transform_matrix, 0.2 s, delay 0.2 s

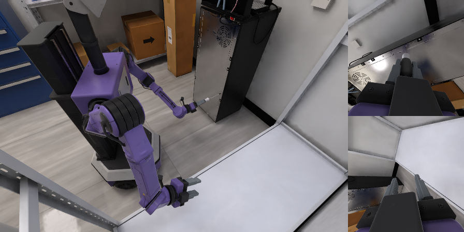R 440 -444 582, 81 31 -50, -21 -64 -74, 47. L 599 243 394, 89 46 0, -26 50 -82, 29. Base. Camera 354 -671 1312, 2 65 -76, 100 -6 -3
right matrix: 0.553 -0.212 0.806 0.440 -0.700 -0.642 0.312 -0.444 0.451 -0.737 -0.504 0.582; gripper: 0.047
left matrix: 0.376 -0.260 0.889 0.599 -0.733 0.503 0.457 0.243 -0.567 -0.824 -0.002 0.394; gripper: 0.029
base: 0.000 0.000 0.000

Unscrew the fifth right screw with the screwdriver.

left matrix: 0.025 -0.454 0.890 0.599 -0.033 0.890 0.455 0.243 -0.999 -0.041 0.007 0.394; gripper: 0.020
